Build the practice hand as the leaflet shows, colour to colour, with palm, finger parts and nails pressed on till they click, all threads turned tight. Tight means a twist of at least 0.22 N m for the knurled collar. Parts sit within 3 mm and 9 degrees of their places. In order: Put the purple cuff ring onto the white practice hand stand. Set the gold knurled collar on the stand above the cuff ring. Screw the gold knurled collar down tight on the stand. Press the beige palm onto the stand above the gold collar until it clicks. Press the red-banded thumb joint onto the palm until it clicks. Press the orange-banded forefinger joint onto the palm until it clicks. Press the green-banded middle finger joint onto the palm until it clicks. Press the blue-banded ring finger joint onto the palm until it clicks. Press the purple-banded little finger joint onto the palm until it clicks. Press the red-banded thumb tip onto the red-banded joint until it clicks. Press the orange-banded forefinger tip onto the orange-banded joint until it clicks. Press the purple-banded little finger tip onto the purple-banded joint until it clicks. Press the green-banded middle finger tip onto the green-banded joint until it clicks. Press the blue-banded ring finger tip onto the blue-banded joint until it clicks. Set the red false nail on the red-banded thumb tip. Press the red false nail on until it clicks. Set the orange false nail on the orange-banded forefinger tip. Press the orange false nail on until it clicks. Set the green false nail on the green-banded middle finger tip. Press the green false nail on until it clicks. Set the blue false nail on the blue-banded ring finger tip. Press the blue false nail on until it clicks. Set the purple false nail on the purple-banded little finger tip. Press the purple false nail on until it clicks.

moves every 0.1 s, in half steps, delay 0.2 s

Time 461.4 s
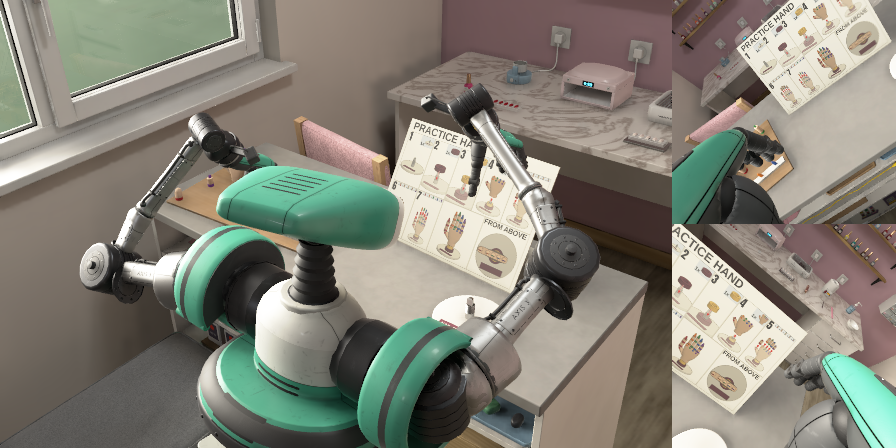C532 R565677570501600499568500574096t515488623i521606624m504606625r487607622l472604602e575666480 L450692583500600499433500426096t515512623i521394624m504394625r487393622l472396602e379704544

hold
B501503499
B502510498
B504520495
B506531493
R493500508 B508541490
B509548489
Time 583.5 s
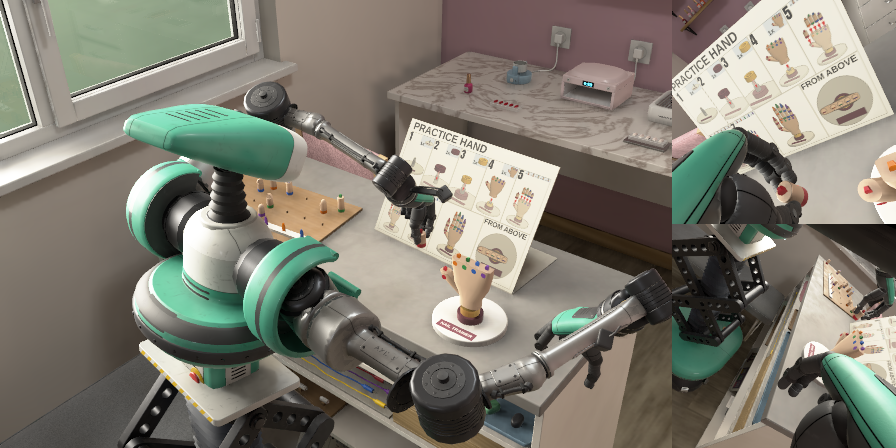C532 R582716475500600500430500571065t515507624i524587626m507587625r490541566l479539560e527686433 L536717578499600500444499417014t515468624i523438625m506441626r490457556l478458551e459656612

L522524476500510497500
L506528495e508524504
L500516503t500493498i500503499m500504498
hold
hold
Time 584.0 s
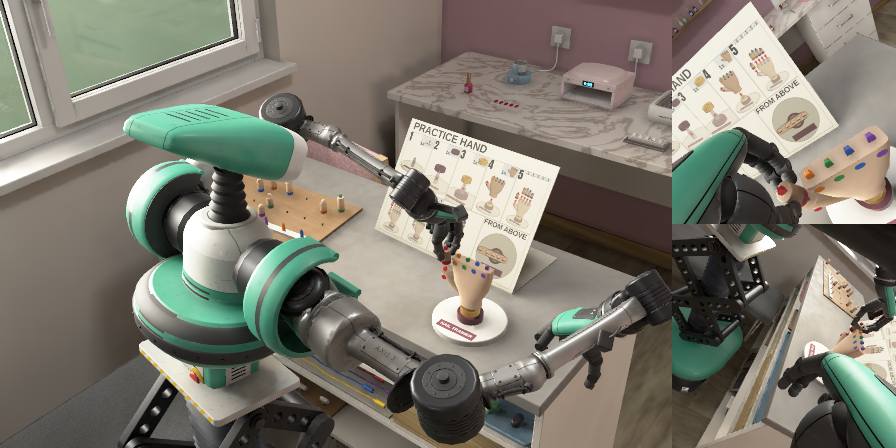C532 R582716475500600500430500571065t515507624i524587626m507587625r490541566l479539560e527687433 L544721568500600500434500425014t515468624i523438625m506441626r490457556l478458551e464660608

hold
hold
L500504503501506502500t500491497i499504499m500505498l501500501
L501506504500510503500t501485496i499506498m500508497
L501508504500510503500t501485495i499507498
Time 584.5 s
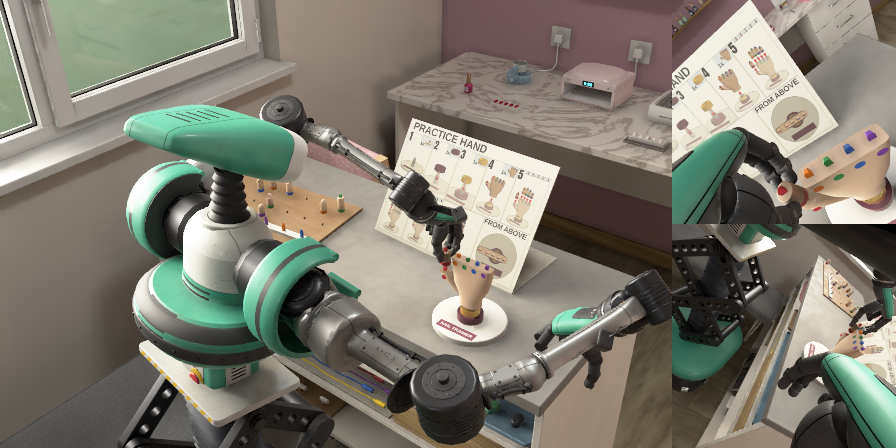C532 R582716475500600500430500571065t515507624i524587626m507587625r490541566l479539560e527686433 L544721569500600500434500425014t515468624i524438625m506441625r490457556l478458551e464660609

L500506503501508502500
L500506503
L500504500
L500506500
L500506500
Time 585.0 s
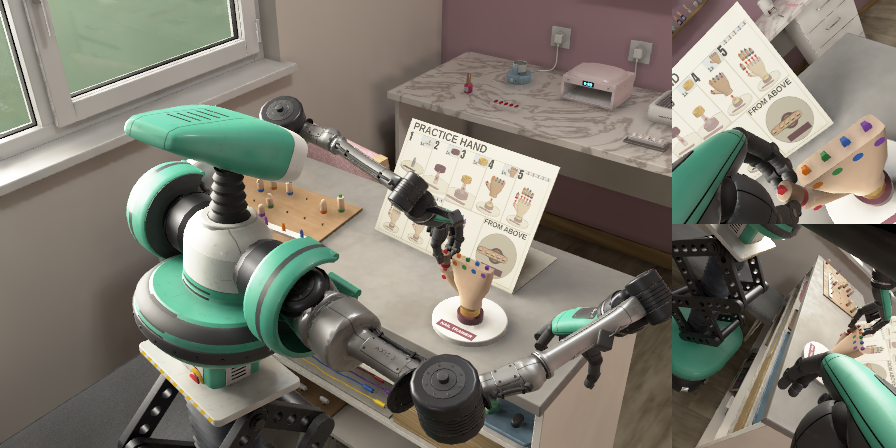C532 R582716475500600500430500571065t515507624i524587626m507587625r490541566l479539560e527686433 L544723570498600501429499430013t515467624i524438625m507441626r490457556l478458551e463661610

L500506500
L500506500
L500506500t501485495i498508498m499509496l500500499
Lt501482494i498509497m499510495
Lt501480493i498510497m499511495
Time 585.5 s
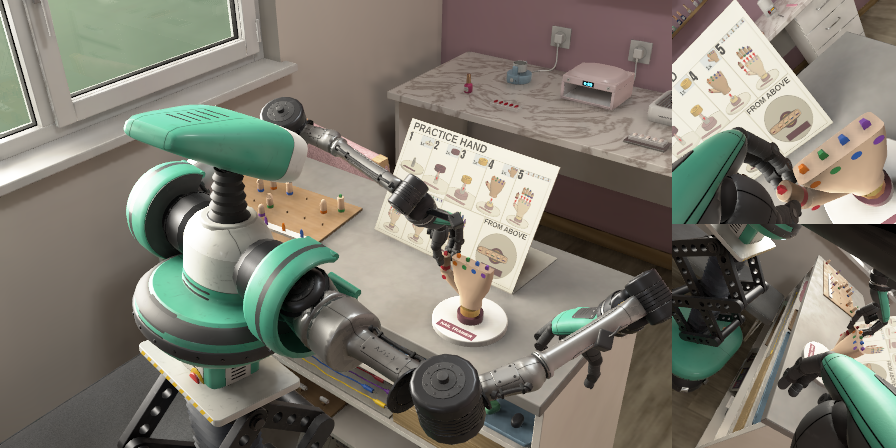C532 R582716475500600500430500571065t515507624i524587626m507587625r490541566l479539560e527686433 L544724570499600501429500430013t515467624i524438625m507441626r490457556l478458551e464662610

Lt502479493
hold
L499508498498502501500m500511495
L499512498498504501500
L500514500
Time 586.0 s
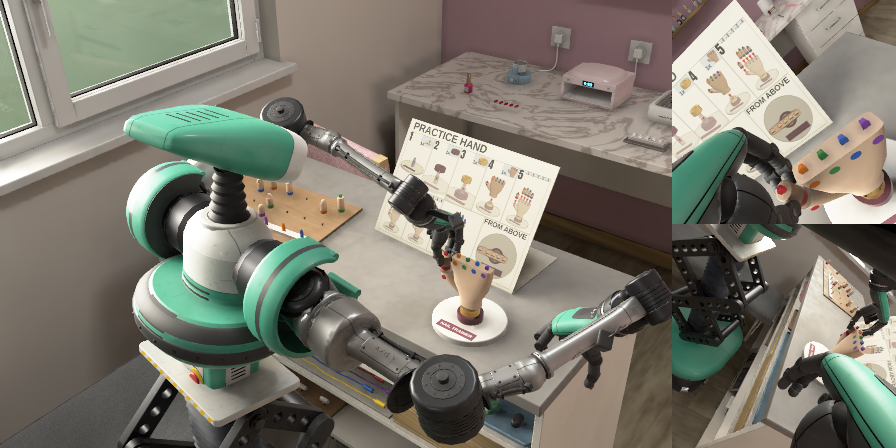C532 R582716475500600500430500571065t515507624i524587626m507587625r490541566l479539560e527686433 L544724570499600501429500430012t515467624i524439625m506441625r490457556l478458551e464662610

L499518498501502502500
L499520498
L499522498
L500522500
L499518498
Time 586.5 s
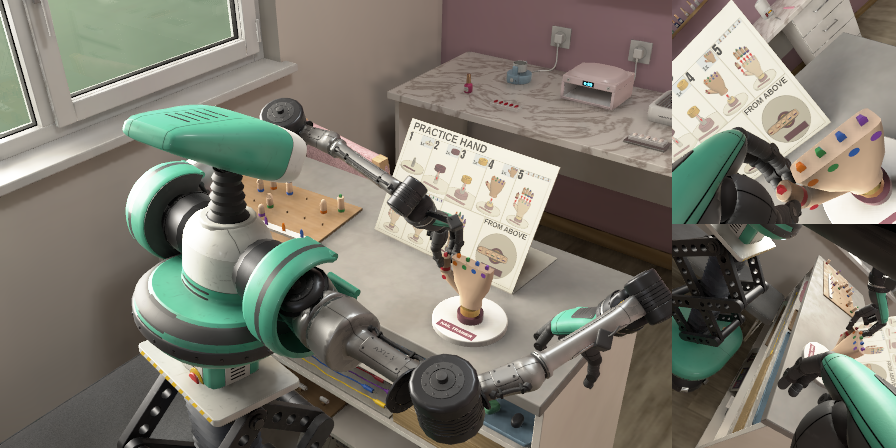C532 R582716475500600500430500571065t515507624i524587626m507587625r490541566l479539560e527686433 L544726570499600501427500431012t515467624i524439625m507441625r490457556l478458551e464663610

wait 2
L500512500
L499506498t502478492
L500502500
L500500500
hold
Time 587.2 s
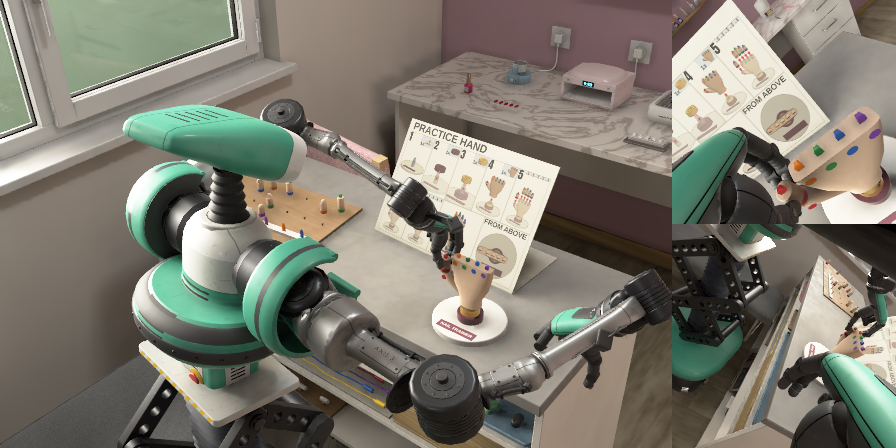C532 R582716475500600500430500571065t515507624i524587626m507587625r490541566l479539560e527687433 L544726570499600501427500431012t515467624i524439625m507441625r490457556l478458551e464663610

L499500498
Lt502482494i498508498m499510496
Lt501484495i499507498m499509496
Lt501489496i499505498m500506497
Lt500496499i500502499m500502499
Lt500501500i500499500m501500500
Lt500501500i500499500m500499500
Lt500502500i500498500m500498500
Lt500502500i500498500m500498500
L500500500t500505500i500495500m500493500r500501501l500501501
Lt500507500i500493500m500489499r500501502
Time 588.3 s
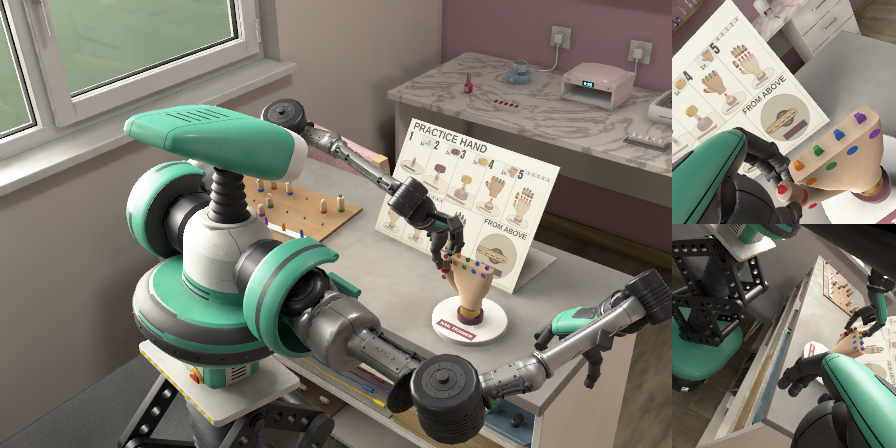C532 R582716475500600500430500571065t515507624i524587626m507587625r490541566l479539560e527686433 L544726569498600501427499431018t515469624i524436625m506438625r490457556l478458551e464663610

Li500495500m500492500r500502506l500501504
Lm500497500r500501504l501503505
L498496501r500503504l501501506
L498476504t500501500r500502503
L494456509r500501503l500499503e486476505
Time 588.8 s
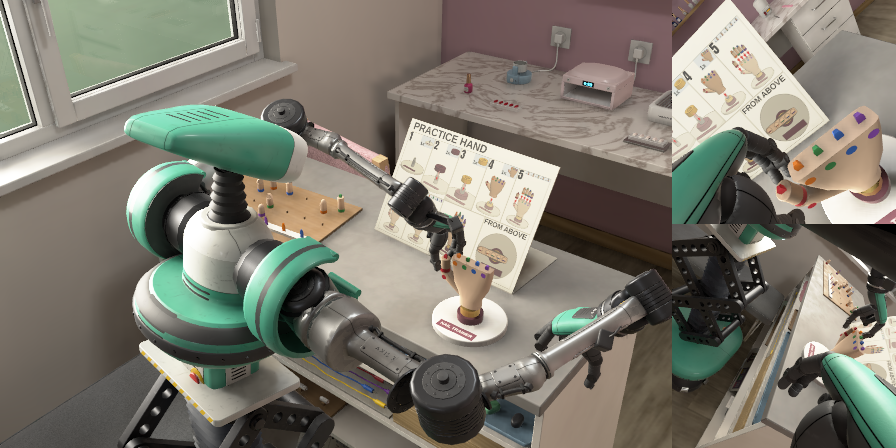C532 R582716475500600500430500571065t515507624i524587626m507587625r490541566l479539560e527686433 L544726569498600501427499431033t515476624i524429625m507429625r490459561l478461555e464663611

L474456536500498500500l500500502e464470529
L452468564500496500500r500499501
L436488586498494501500r500499501
L433496592r500499501
L432502593498496501500e416500565
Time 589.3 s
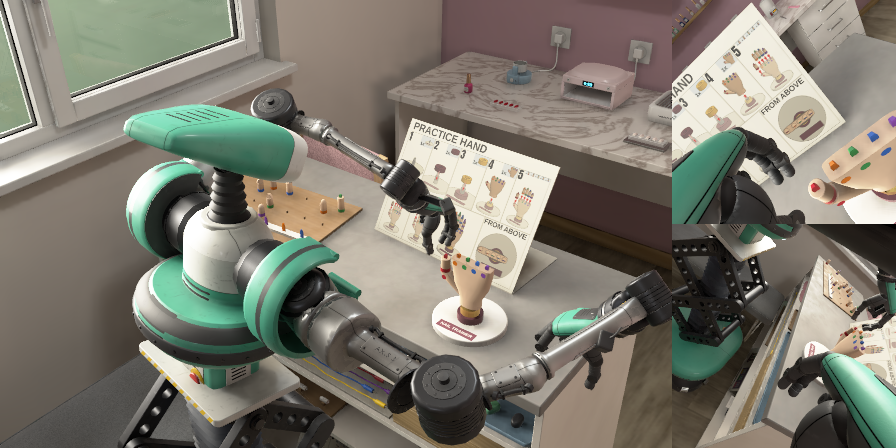C532 R582716475500600500430500571065t515507624i524587626m507587625r490541566l479539560e527686433 L537717579499600501428500430033t515477624i524429625m507429625r490460565l478461559e453658620

L433502592500494500500r500500501e413500558
L432502591500494500500e411508551
L432502591501494502500e408512547
L433506592500494503500e408516539
L435502594e406516531
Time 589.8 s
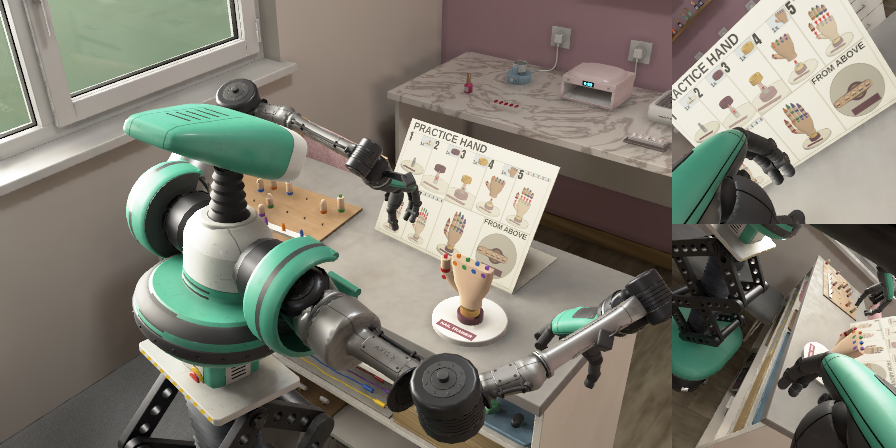C532 R582716475500600500430500571065t515507624i524587626m507587625r490541566l479539560e527686433 L520718603499600500432500427033t515477624i524429625m507429625r490460566l478461560e430660635

L433508592498496501500e404520525
L432508591500494500500
L433508592500494500500
L433510592500494500500
L433512592500494500500e413530499
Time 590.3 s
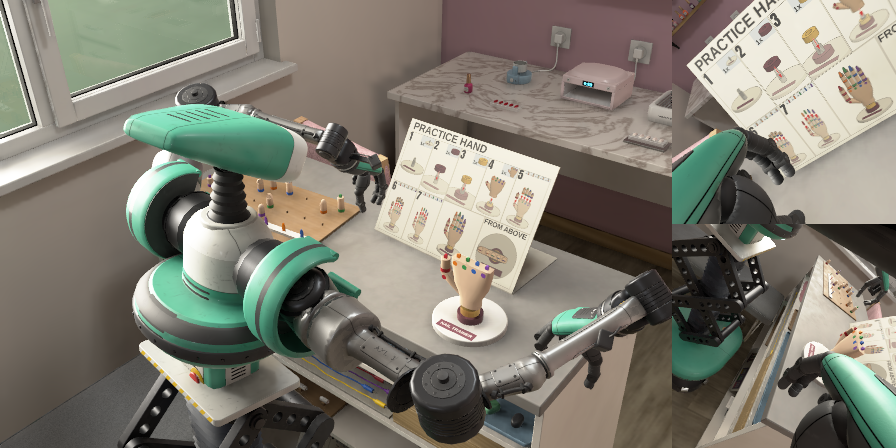C532 R582716475500600500430500571065t515507624i524587626m507587625r490541566l479539560e527686433 L504719628499600500435500424033t515477624i524429625m507429625r490460566l478461560e405666642

L432514591e418528492
L434514590501496502500
L433516592501494502500
L433518592500494500500
L435520591500494500500
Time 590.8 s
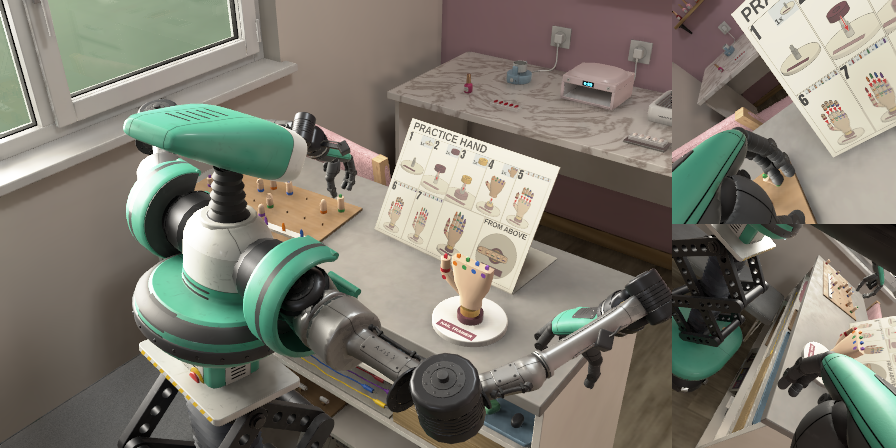C532 R582716475500600500430500571065t515507624i524587626m507587625r490541566l479539560e527686433 L487722652499600500438499421033t515477624i524429625m507429625r490460566l478461560e384674640

L434522590
L434522590502496499500
L434522590502494499500
L434522590500494500500
L434524590500494500500
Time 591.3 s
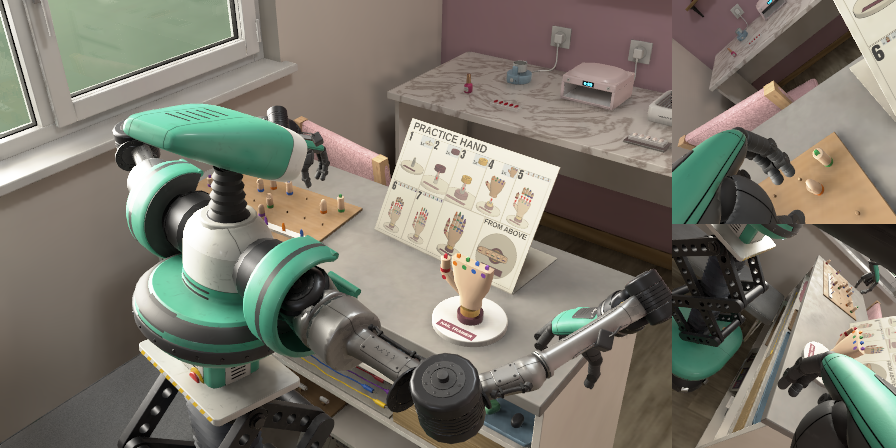C532 R582716475500600500430500571065t515507624i524587626m507587625r490541566l479539560e527686433 L471728676500600500442500419033t515477624i524429625m507429625r490460566l478461560e372681636

L435526591501494502500
L435526591503494500500
L434524590502496499500
L433526588502496499500
L439530583501494502500
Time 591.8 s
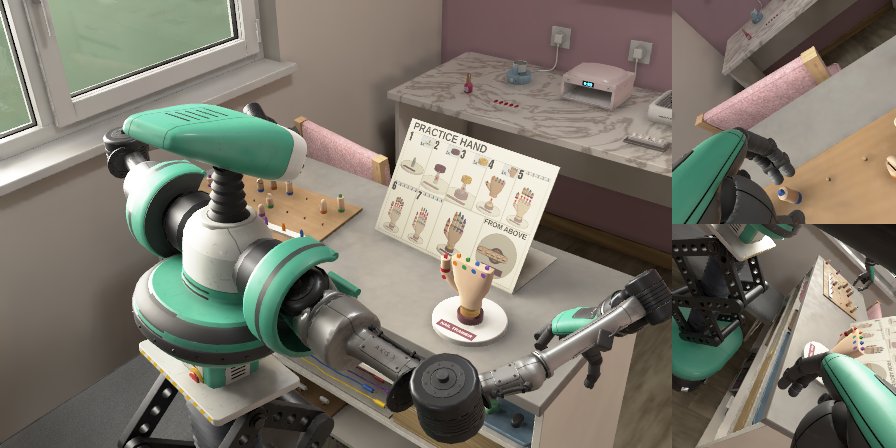C532 R582716475500600500430500571065t515507624i524587626m507587625r490541566l479539560e527686433 L455734700500600500446499416033t515477624i524429625m507429625r490460566l478461560e368684634

L458546558
L479558530e510500507
L491554509e505500504
L498534501e502496503
L499518498502500499500e501500502
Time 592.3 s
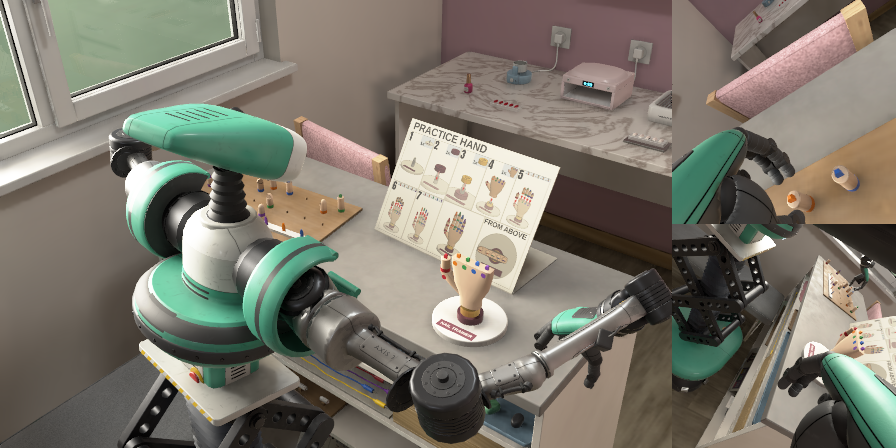C532 R582716475500600500430500571065t515507624i524587626m507587625r490541566l479539560e527686433 L444746716499600499448499414033t515477624i524429625m507429625r490460566l478461560e371684636

L502504499e500502500
hold
L500500500
hold
L499496498
